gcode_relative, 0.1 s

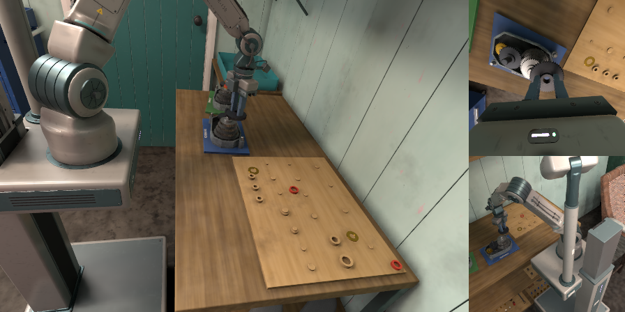R 487 206 941, 0 0 -100, 43 -90 0, 26. Base. Camera 262 -574 1341, 24 77 -59, 97 -19 15

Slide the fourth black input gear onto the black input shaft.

G91 G1 X-2.3 Y22.1 Z2.5 A0.2 B-0.2 C2.1 S0.3
